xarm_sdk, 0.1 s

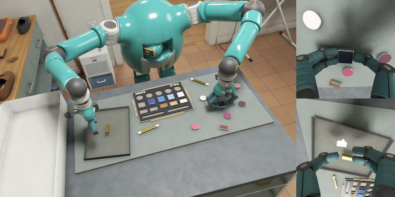R 555 -382 86, 0 0 -100, -99 -16 0, 27, tips 0 -23 129, 12 21 130, -12 22 130. L 556 189 23, 0 0 -100, 8 100 0, 28, tips 0 23 128, 12 -23 130, -12 -23 130. Base. Camera 1187 -213 877, -67 8 -74, 22 97 -10
right.set_servo_cartesian([554.8, -382.3, 85.6, -179.8, -0.1, -80.9])
right.set_gripper_position(185)
right.move_thumb(0.0, -22.9, 129.1)
right.move_index(11.5, 21.5, 130.3)
right.move_middle(-11.5, 21.8, 130.4)
left.set_servo_cartesian([555.7, 188.8, 22.9, 179.8, -0.2, 175.6])
left.set_gripper_position(191)
left.move_thumb(0.0, 22.8, 128.3)
left.move_index(11.5, -22.6, 129.9)
left.move_middle(-11.5, -22.7, 129.9)
base.move(0.0, 0.0, 0.0)

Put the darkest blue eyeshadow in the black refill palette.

right.set_servo_cartesian([554.1, -382.8, 85.8, -179.8, -0.2, -81.0])
right.move_thumb(0.0, -22.1, 129.2)
right.move_index(11.5, 20.9, 130.2)
right.move_middle(-11.5, 21.7, 130.3)
left.set_servo_cartesian([543.4, 153.3, 44.3, 179.9, -0.2, 166.3])
left.set_gripper_position(88)
left.move_thumb(0.0, 19.6, 127.3)
left.move_index(11.5, -18.6, 128.9)
left.move_middle(-11.5, -18.7, 128.9)
base.move(-0.2, 0.2, 0.0)
